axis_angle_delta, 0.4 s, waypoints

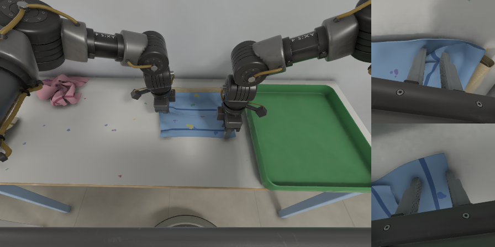R 480 -146 14, 0 0 -100, -100 2 0, 40. L 582 81 18, 24 0 -97, 97 -2 24, 22. Base. Head 0 55. Camera 122 0 564, 57 0 -82, 0 -100 0

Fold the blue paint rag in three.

right position: 0.0 0.0 -0.2; rotation: -0.68 -0.12 -0.72 0.1
left position: 0.1 0.8 -0.1; rotation: 0.98 0.15 0.16 0.2
head: 0.1 0.0
